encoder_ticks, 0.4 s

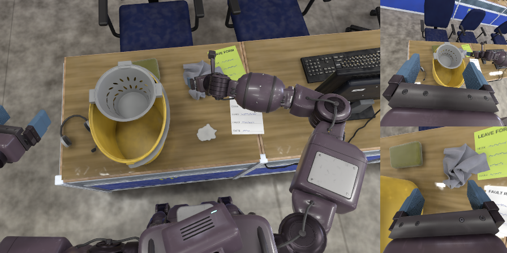R joints 84 50 -77 101 -130 56 72, 707 -71 967, 57 24 -79, 21 -97 -15, 94. L joints 19 84 48 130 91 -80 -145, 462 382 1353, 85 -26 -46, -24 -96 10, 94. Torso joints 210. Camera 235 33 1902, 29 -4 -96, -11 -99 1
3001,2620,1175,3196,573,2685,2866,94,2264,3007,2596,3523,3083,1133,401,94,210

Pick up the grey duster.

2967,2583,1128,3088,445,2620,2835,94,2264,3006,2595,3523,3082,1133,400,94,211
